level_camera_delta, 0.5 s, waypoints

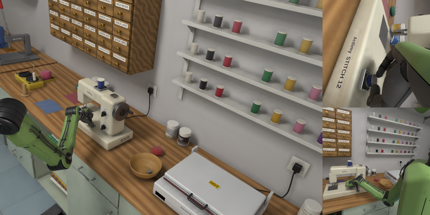R -295 902 1323, 64 71 30, -43 0 90, 8, tips 17 30 107, 18 63 109, 6 44 69, -10 40 61. Camera 984, 7 49 87, 99 -13 0

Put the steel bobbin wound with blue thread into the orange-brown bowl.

R501490496500502501496t500503499i501496498m500500500r500500499
